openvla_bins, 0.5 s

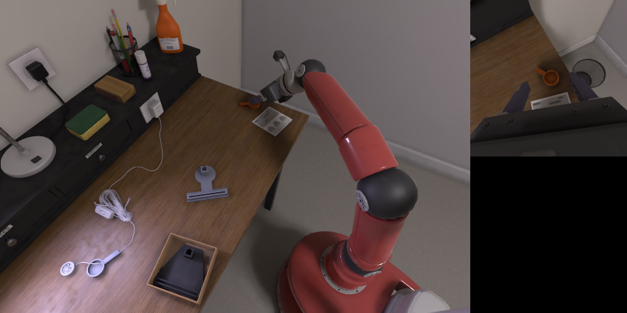R 89 -209 871, -49 2 87, 71 -57 41, 78. Camera 662, -1 -58 -81

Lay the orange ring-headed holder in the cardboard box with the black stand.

121 133 151 128 129 129 140
